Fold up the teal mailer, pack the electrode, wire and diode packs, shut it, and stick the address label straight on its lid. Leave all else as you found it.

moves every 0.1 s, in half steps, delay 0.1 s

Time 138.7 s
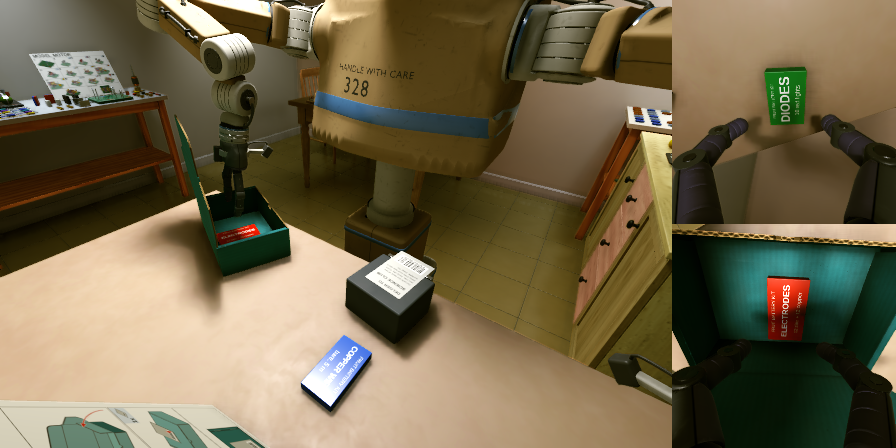C533 R442593410485598491550500414064t500460646i500540647e415496440 L585603274509598485586500551070t500544646i500457647e614507317

L505548494t500494500i500508500
L501534501t500501500i500497500
L502528504t500501500
L499516504
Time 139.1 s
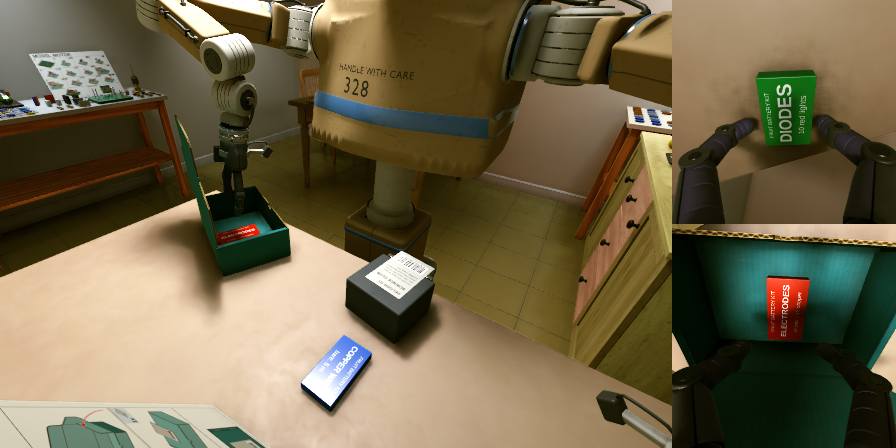C533 R442593410485598491550500414064t500460646i500540647e415496440 L587614272509598485586500551062t500540646i500462647e610514316

hold
L500496503
Lt500495500i500505500
Li500505500
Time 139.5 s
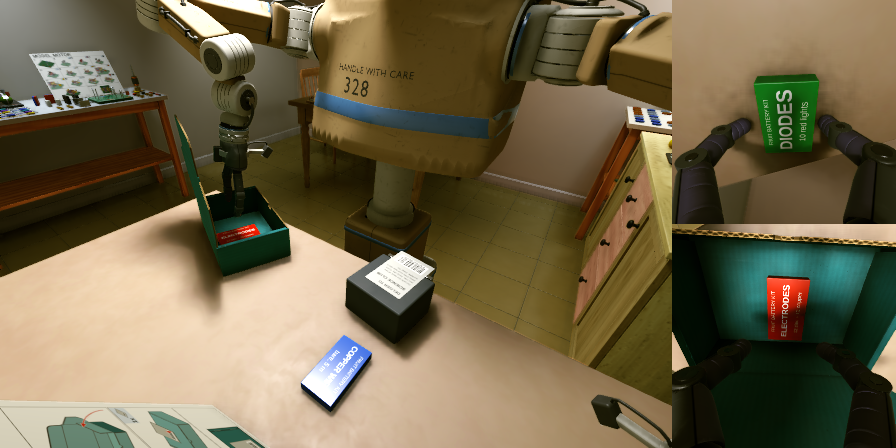C533 R442593410485598491550500414064t500460646i500540647e415496440 L586615272509598485586500551066t500542646i500459646e610515316

Lt500495500i500505500
Lt500495500i500505500
Lt500495500i500505500
Lt500495500i500505500
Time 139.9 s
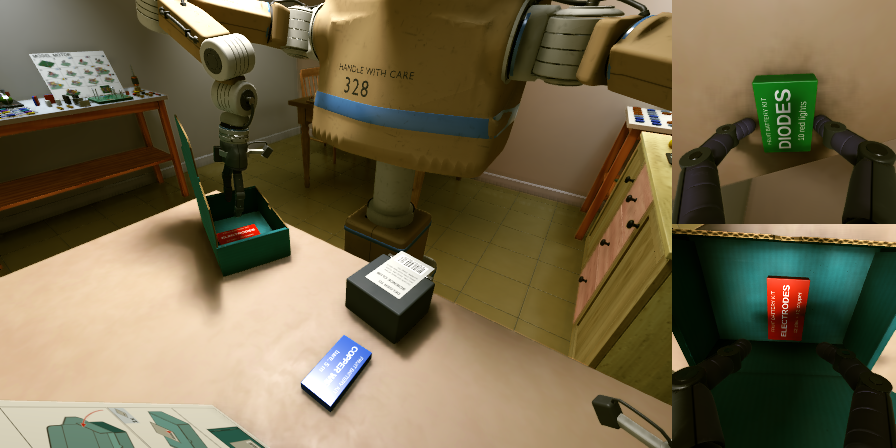C533 R442593410485598491550500414064t500460646i500540647e415496440 L587615272509598485586500551053t500535646i500465647e610515316

Lt500495500i500505500
Lt500495500i500505500
Lt500498499i500504499
Lt500495498i500509498
Lt500492498i500514497
Lt500491498
Lt500491498i500513497
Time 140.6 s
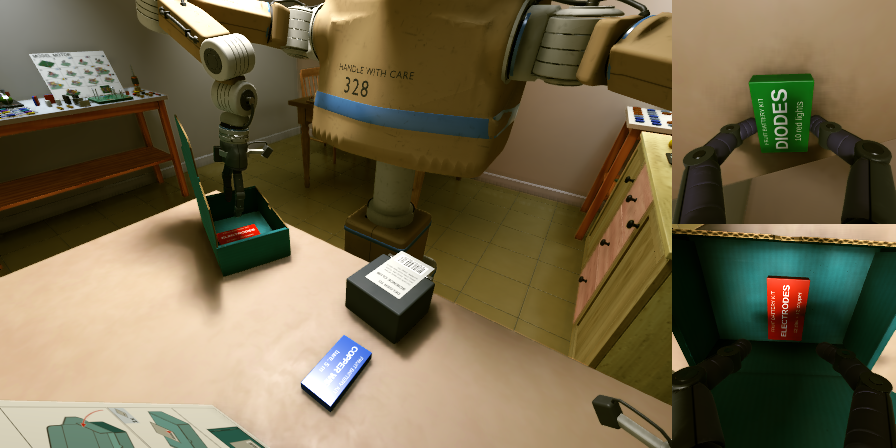C533 R442593410485598491550500414064t500460646i500540647e415496440 L587615272509598485586500551046t500531646i500468646e610515316

Li500513497
Lt500491498
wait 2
R543478510 L478466529501512501500
R578460516e549452436 L454436555503526500500
R567464516e550446443 L440434570504530498500e500460500
R534480513e533464471 L433446577504528498500e483468495
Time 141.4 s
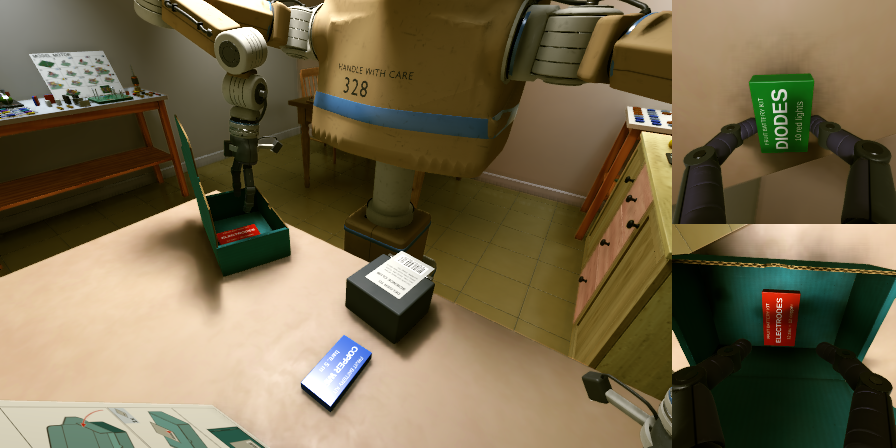C533 R450589411485598491550500414064t500460646i500540647e420491434 L582609278507599485590500543045t500531646i500469646e612511317

R510494507 L426458579504526498500e474476492
R502498504 L421464582503526500500e464482491
L422468583503526500500e450486492
L423470582503524500500e446486490
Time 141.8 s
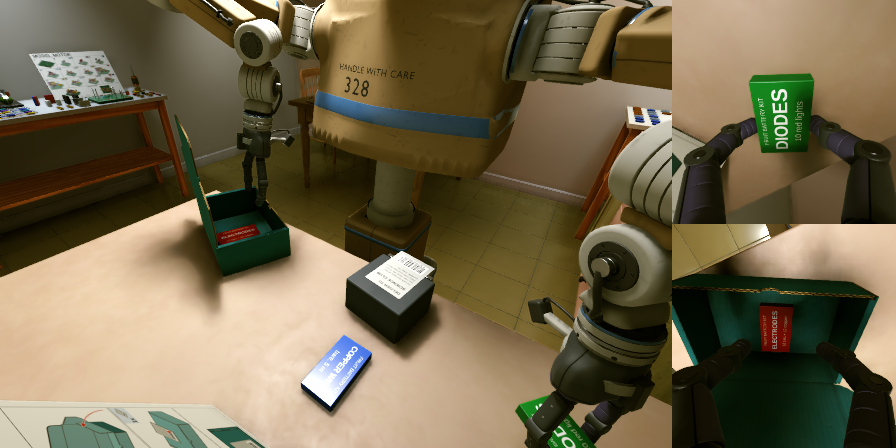C533 R455587413485598491550500413064t500460646i500540647e425487430 L567600294505599486597498525045t500531646i500469646e608506316

L426474582503524500500e439484492
L423472582501526501500e423468497
L425472580501528501500e422466501
L423466582499530501500e417466507
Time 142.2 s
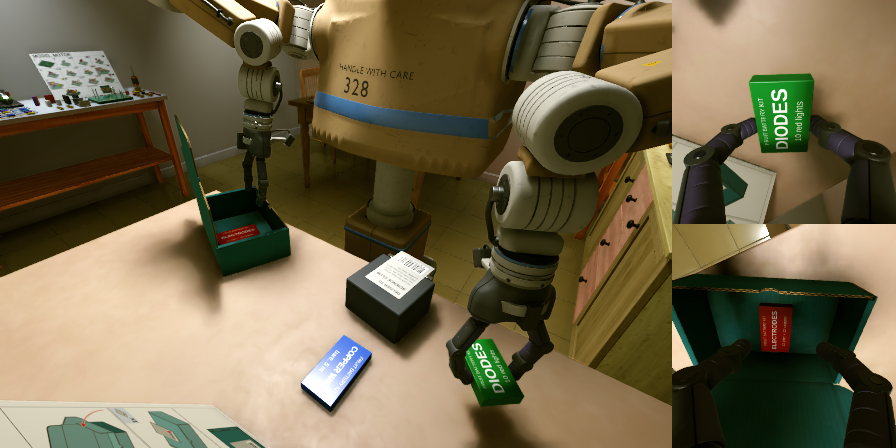C533 R455587413485598492550500413064t500460646i500540647e425486430 L550595310502599486600499506045t500530646i500469646e595501314

L428466583497530503500e410460517
L432464579496528502500e410460523
L451474558497520500500e437476518
L473486535499510501500e464492513
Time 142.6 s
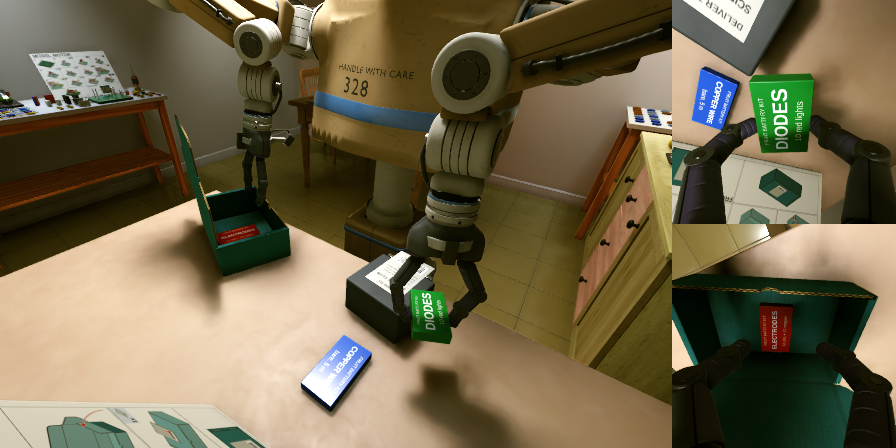C533 R455587413485598491550500413064t500460646i500540647e425486429 L534588327498599483599500485045t500530646i500469646e576493318

L488494516
hold
hold
hold
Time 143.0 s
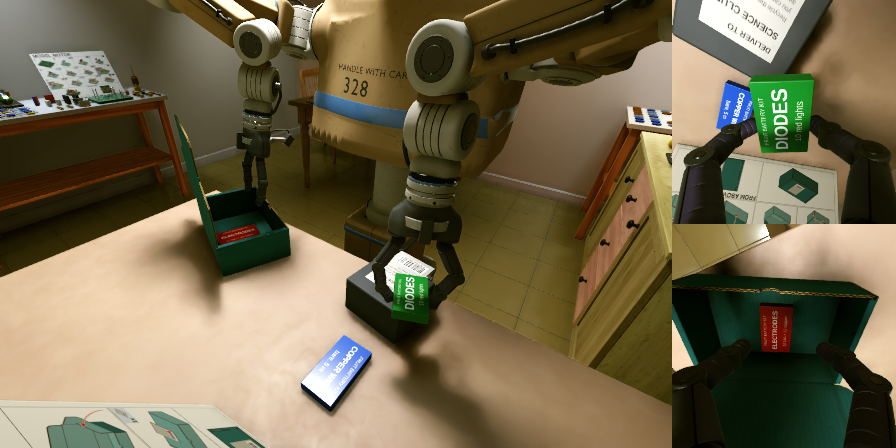C533 R455587413485598491550500414064t500460646i500540647e425486430 L530587331497598482598500480045t500530646i500469646e571491319

hold
hold
L504498501
R504496501
hold
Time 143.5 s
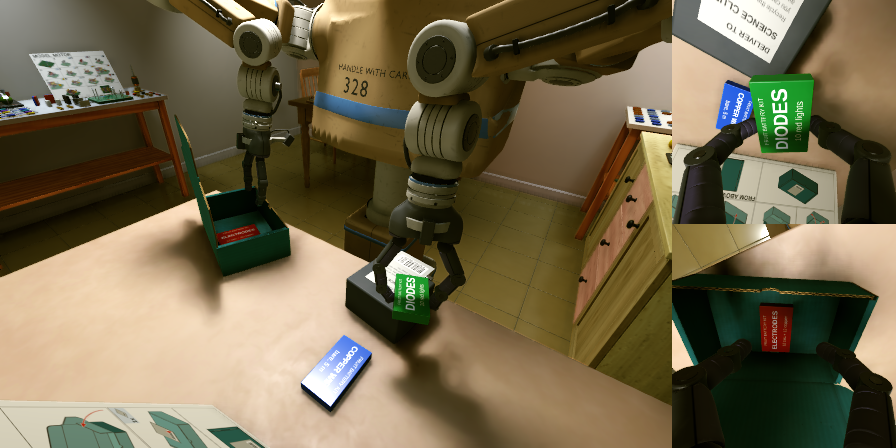C533 R455587413485598491550500413064t500460646i500540647e425486430 L531587331496598483598500480045t500530646i500469646e571492319

hold
hold
B500498497
B499493487
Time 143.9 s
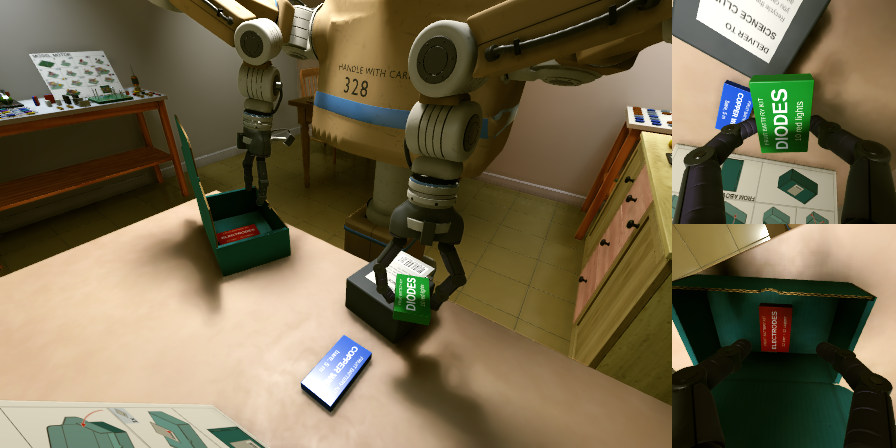C533 R455587413485598491550500413064t500460646i500540647e425486429 L531587331496598483598500480045t500530646i500469646e572492319

B497485472
B495477458
B494470447
B493465437
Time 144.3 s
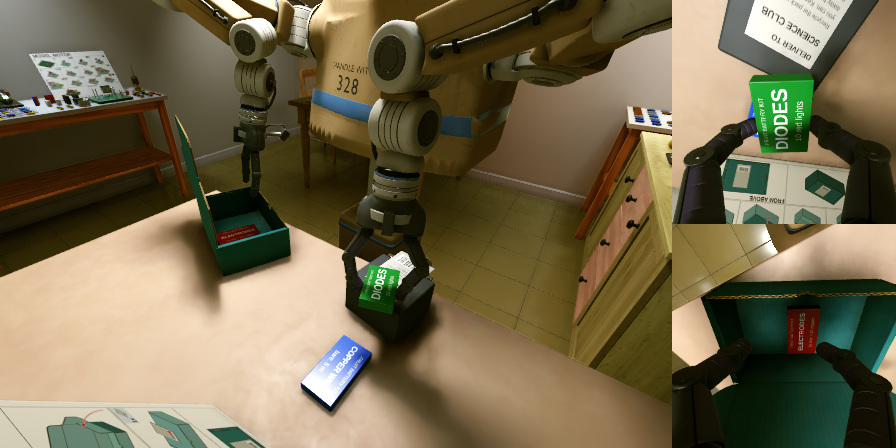C533 R449587426484598493542500409064t500460646i500540647e421486443 L516587338495598483596500471045t500530646i500469646e559492322

B491461429
B491459426
B491458425
B491460429
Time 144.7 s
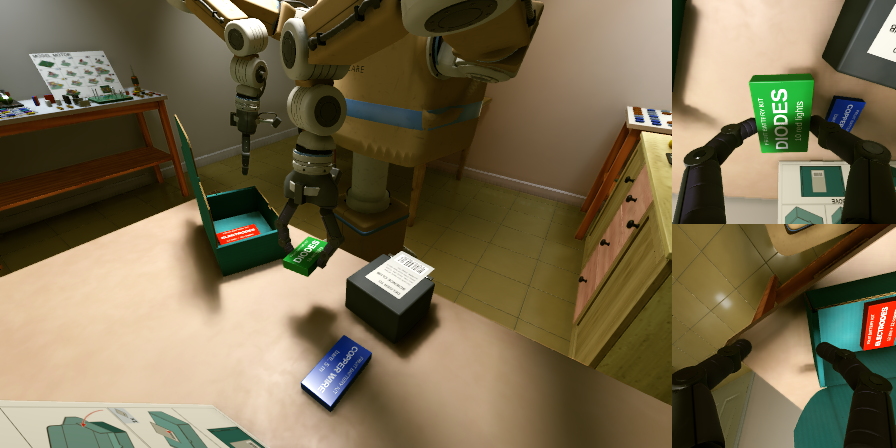C533 R438587459483598496522500402064t500460646i500540647e415486479 L486587358491598485588500452045t500530646i500469646e526492333

B491463434
B493469443
R504498498 B495475455
B497482468
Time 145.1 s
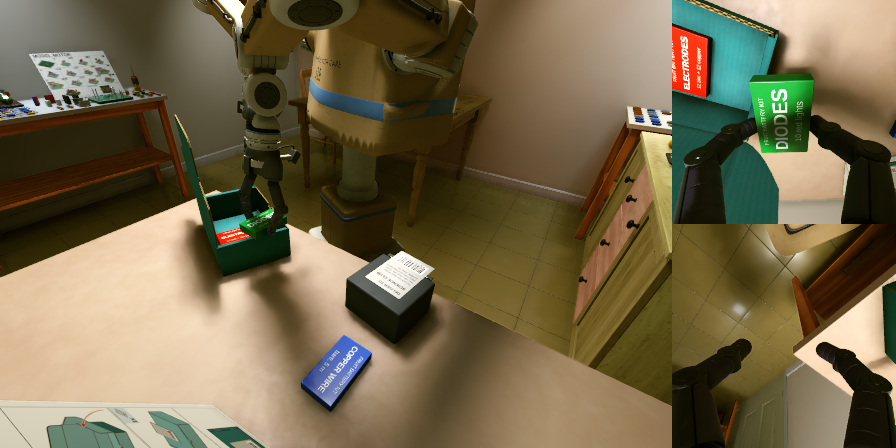C533 R435587490483598499504500400064t500460646i500540647e416486515 L464587382489598486577500436045t500530646i500469646e497492350

B498490482
hold
hold
hold
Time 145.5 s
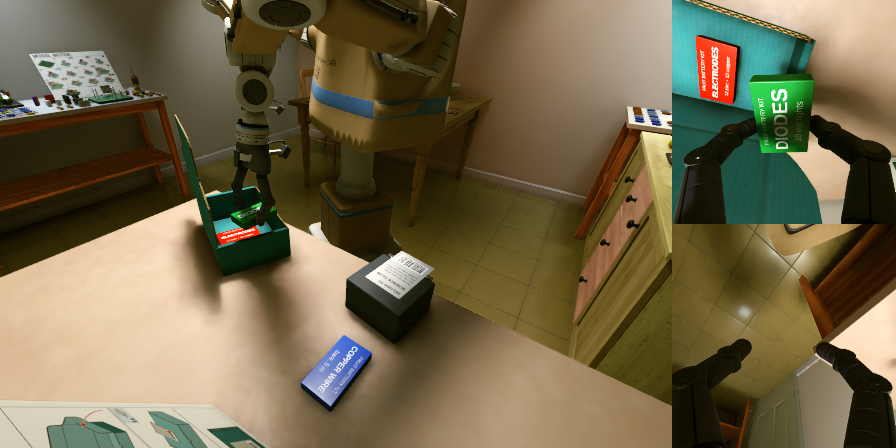C533 R435587497483598500499500400064t500460646i500540647e418486526 L459587388488598487574500433045t500530646i500469646e488492356

hold
hold
L473502538500514500500
L444510571500526500500
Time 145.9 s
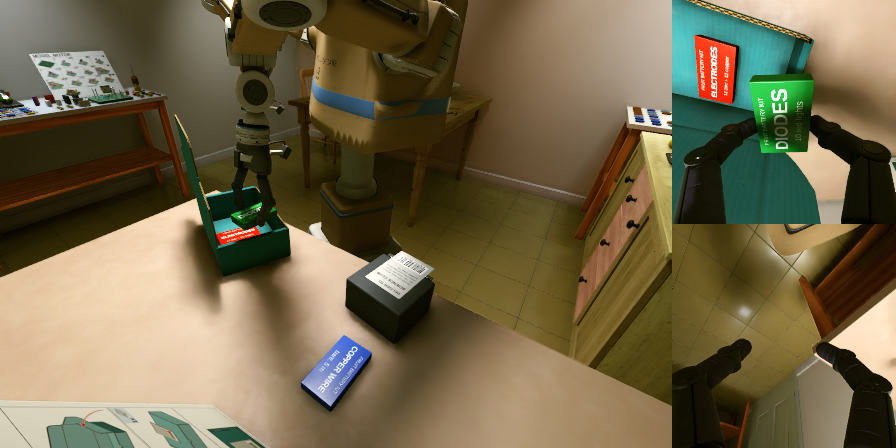C533 R436587497483598500499500400064t500460646i500540647e418486526 L458587388488598487574500432045t500530646i500469646e488492357

L435514590500532500500
L442522591500534500500
L457546572500528500500e458534565
L470570549501522501500
